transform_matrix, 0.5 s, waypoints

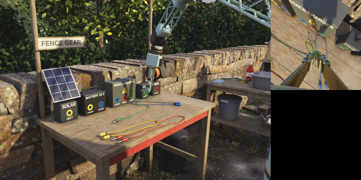R 976 -264 123, 15 9 -98, 43 -90 -2, 14. Base. Camera -50 941 514, 67 -70 -25, -72 -69 1
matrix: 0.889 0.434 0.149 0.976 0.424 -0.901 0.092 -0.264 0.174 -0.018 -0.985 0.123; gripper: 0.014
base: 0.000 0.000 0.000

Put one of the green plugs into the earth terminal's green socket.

matrix: 0.985 0.018 0.173 1.006 0.018 -1.000 0.004 -0.376 0.173 0.000 -0.985 0.082; gripper: 0.000
base: -0.001 0.000 0.000
